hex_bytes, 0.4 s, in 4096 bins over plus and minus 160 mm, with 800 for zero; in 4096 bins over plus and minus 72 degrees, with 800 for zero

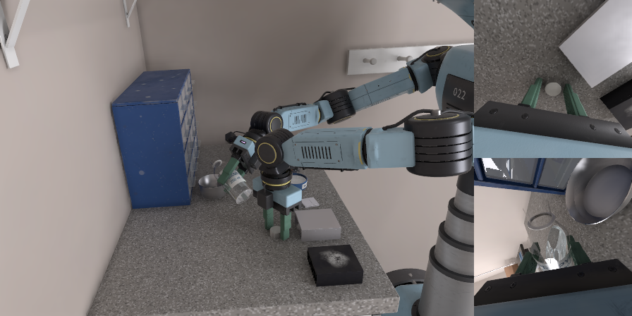R -52 453 825, -57 58 -59, 19 79 59, 54. L 68 507 696, 0 100 0, 61 0 -79, 43. Camera 523, -2 42 91, 100 5 0

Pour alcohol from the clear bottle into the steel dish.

7C380C81686A74F91A99D80F8BC54B8008008009B6
